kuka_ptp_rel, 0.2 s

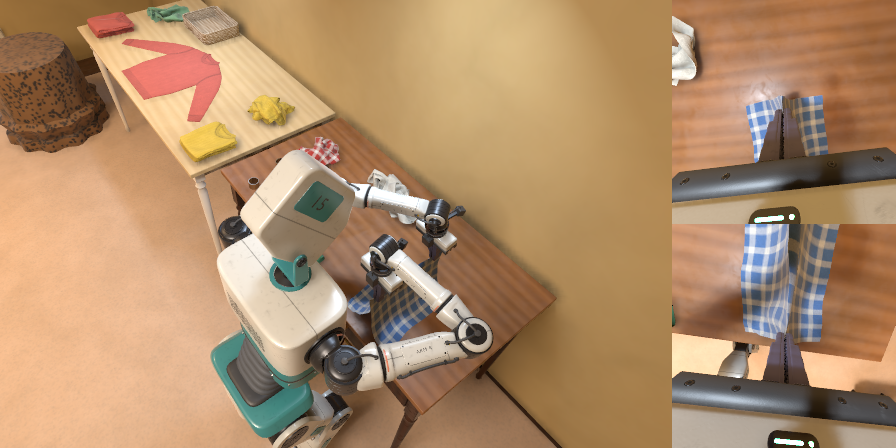R joints 93 27 -78 124 -85 100 98, 331 -71 941, 7 0 -100, -1 -100 0, 2. L joints 96 -7 -87 51 -98 89 58, 581 -65 942, 22 0 -97, -1 -100 0, 2. Torso joints 307. Base. Camera -231 -515 2118, 41 49 -77, 79 -61 3

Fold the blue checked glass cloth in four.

R: PTP_REL {A1 4.68, A2 0.50, A3 -0.07, A4 -1.06, A5 4.43, A6 -0.36, A7 -0.27}
R: GRIP(0.4)
L: PTP_REL {A1 2.34, A2 -1.48, A3 0.72, A4 -2.39, A5 1.21, A6 1.78, A7 -1.55}
L: GRIP(0.0)
